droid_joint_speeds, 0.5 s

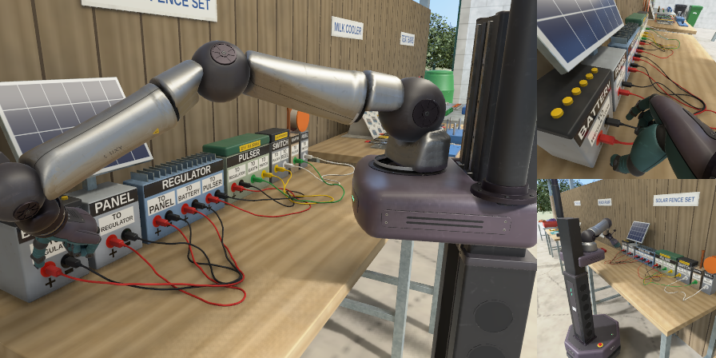R joints -19 78 39 46 101 -98 0, 663 203 96, 49 -22 -84, -40 -92 0, 41, tips 14 9 124, 15 86 125, 7 44 73, -10 41 64, -22 40 57. Torso joints 743. Base. Camera 174 799 425, 18 -94 -27, -98 -19 0

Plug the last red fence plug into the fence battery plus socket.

[0.00, -0.32, 0.14, 0.54, 0.17, -0.15, 0.35, 0.57, 0.002, 0.001, 0.000, 0.000, -0.002, 0.000, 0.000, 0.000, 0.000, 0.000, -0.002, 0.003, 0.002, 0.000, 0.002, 0.000, 0.000, 0.000, 0.000]
